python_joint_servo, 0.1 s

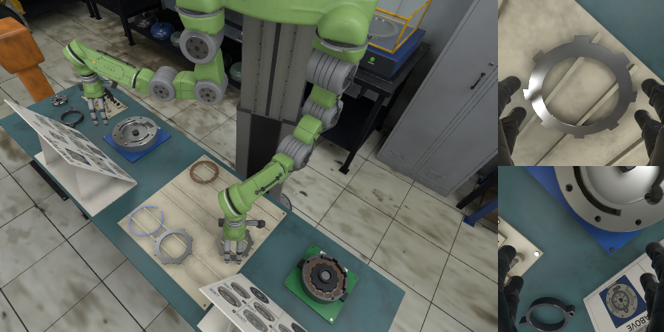R joints 81 -7 77 39 125 142 17, 155 -645 110, 0 0 -100, 89 45 0, 126, tips 18 -74 147, 18 74 147, -18 74 147, -18 -74 147. L joints -20 -11 53 67 125 141 -18, 463 57 28, 0 0 -100, 96 29 0, 122, tips 19 69 147, 18 -69 146, -18 -69 147, -18 69 147. Torso joints 777. Base. Camera 827 187 917, -60 -17 -78, -33 94 5
right.servo_j([1.410, -0.114, 1.352, 0.685, 2.176, 2.480, 0.298])
right.gripper.move(0.126)
right.move_thumb(0.018, -0.074, 0.147)
right.move_index(0.018, 0.074, 0.147)
right.move_middle(-0.018, 0.074, 0.147)
right.move_ring(-0.018, -0.074, 0.147)
left.servo_j([-0.350, -0.192, 0.924, 1.175, 2.184, 2.463, -0.316])
left.gripper.move(0.122)
left.move_thumb(0.019, 0.069, 0.147)
left.move_index(0.018, -0.069, 0.146)
left.move_middle(-0.018, -0.069, 0.147)
left.move_ring(-0.018, 0.069, 0.147)
torso.move(0.777)
base.move(0.000, 0.000, 0.000)

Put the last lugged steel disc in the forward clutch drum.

right.servo_j([1.411, -0.115, 1.354, 0.685, 2.176, 2.481, 0.297])
left.servo_j([-0.351, -0.182, 0.869, 1.197, 2.230, 2.404, -0.270])
